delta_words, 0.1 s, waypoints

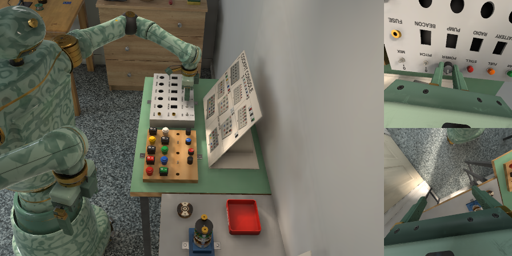R -223 709 473, 0 100 0, 26 0 97, 110. L 30 926 1211, -1 100 1, 7 -1 100, 22. Base. Camera 969, 4 68 73, 100 -5 0

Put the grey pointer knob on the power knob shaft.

R near 1 L right 1 up 2 tipaway 0 open 13 B500500500
